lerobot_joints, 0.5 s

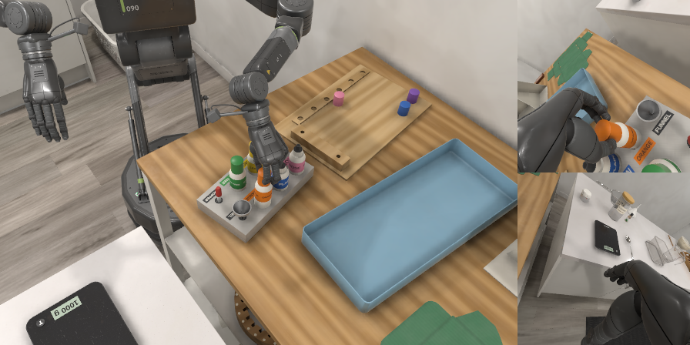R joints 120 51 -105 106 -102 71 -122, 519 -221 317, 0 0 -100, 100 0 0, 96, tips 15 -12 123, 21 106 124, 4 106 125, -13 107 122, -28 104 102. L joints 88 33 -91 73 56 -67 63, 653 224 157, -1 0 -100, -96 -28 1, 29, tips 14 -23 125, 22 -66 124, 5 -68 124, -10 -43 56, -22 -42 51. Torso joints 313. Base. Camera 1396 43 1081, -62 14 -77, 22 98 0
{"right_j1.pos": 119.6, "right_j2.pos": 51.0, "right_j3.pos": -104.6, "right_j4.pos": 105.9, "right_j5.pos": -101.8, "right_j6.pos": 71.0, "right_j7.pos": -122.4, "right_grip.pos": 100, "right_thumb_x.pos": 15.0, "right_thumb_y.pos": -12.0, "right_thumb_z.pos": 123.1, "right_index_x.pos": 21.1, "right_index_y.pos": 105.6, "right_index_z.pos": 124.2, "right_middle_x.pos": 4.0, "right_middle_y.pos": 106.3, "right_middle_z.pos": 125.3, "right_ring_x.pos": -12.5, "right_ring_y.pos": 106.7, "right_ring_z.pos": 121.6, "right_little_x.pos": -28.1, "right_little_y.pos": 104.4, "right_little_z.pos": 102.2, "left_j1.pos": 87.9, "left_j2.pos": 33.3, "left_j3.pos": -90.9, "left_j4.pos": 72.7, "left_j5.pos": 55.5, "left_j6.pos": -67.2, "left_j7.pos": 63.4, "left_grip.pos": 30, "left_thumb_x.pos": 14.2, "left_thumb_y.pos": -23.2, "left_thumb_z.pos": 124.5, "left_index_x.pos": 22.5, "left_index_y.pos": -66.0, "left_index_z.pos": 124.4, "left_middle_x.pos": 5.0, "left_middle_y.pos": -67.7, "left_middle_z.pos": 124.1, "left_ring_x.pos": -10.0, "left_ring_y.pos": -43.3, "left_ring_z.pos": 56.1, "left_little_x.pos": -22.2, "left_little_y.pos": -41.9, "left_little_z.pos": 50.8, "t1.pos": 312.8, "forward.pos": 0.0, "left.pos": 0.0, "turn_left.pos": 0.0}

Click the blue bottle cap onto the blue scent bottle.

{"right_j1.pos": 119.4, "right_j2.pos": 51.0, "right_j3.pos": -104.7, "right_j4.pos": 105.8, "right_j5.pos": -101.9, "right_j6.pos": 70.8, "right_j7.pos": -122.4, "right_grip.pos": 100, "right_thumb_x.pos": 14.9, "right_thumb_y.pos": -12.0, "right_thumb_z.pos": 123.1, "right_index_x.pos": 21.1, "right_index_y.pos": 105.6, "right_index_z.pos": 124.3, "right_middle_x.pos": 3.9, "right_middle_y.pos": 106.3, "right_middle_z.pos": 125.3, "right_ring_x.pos": -12.6, "right_ring_y.pos": 106.7, "right_ring_z.pos": 121.6, "right_little_x.pos": -28.2, "right_little_y.pos": 104.3, "right_little_z.pos": 102.2, "left_j1.pos": 89.6, "left_j2.pos": 49.7, "left_j3.pos": -90.5, "left_j4.pos": 86.0, "left_j5.pos": 56.7, "left_j6.pos": -68.4, "left_j7.pos": 62.2, "left_grip.pos": 46, "left_thumb_x.pos": 14.8, "left_thumb_y.pos": -17.3, "left_thumb_z.pos": 124.7, "left_index_x.pos": 23.5, "left_index_y.pos": -76.1, "left_index_z.pos": 125.7, "left_middle_x.pos": 6.7, "left_middle_y.pos": -75.9, "left_middle_z.pos": 125.1, "left_ring_x.pos": -9.9, "left_ring_y.pos": -40.6, "left_ring_z.pos": 63.9, "left_little_x.pos": -21.2, "left_little_y.pos": -39.8, "left_little_z.pos": 58.4, "t1.pos": 314.2, "forward.pos": -0.1, "left.pos": 0.0, "turn_left.pos": 0.0}
